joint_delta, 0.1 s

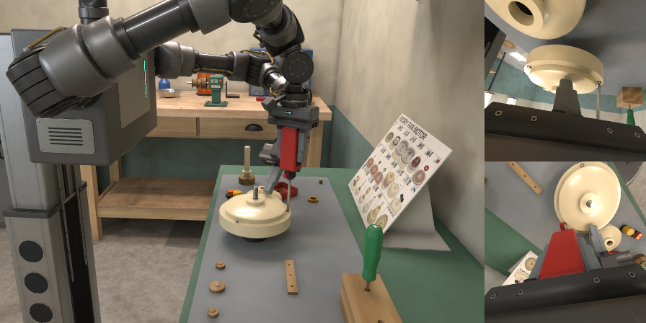R joints 118 -4 -117 91 -60 28 124, 507 3 239, 0 0 -100, -87 49 0, 42. L joints 84 32 -102 99 -46 27 45, 456 63 124, -33 -63 -71, 89 -46 0, 0. Torso joints 750. Base. Camera 463 -956 539, -7 95 -32, 100 8 2

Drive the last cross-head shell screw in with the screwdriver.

R542512513503486540506488 L522512495511500514508500 T502 B500500500
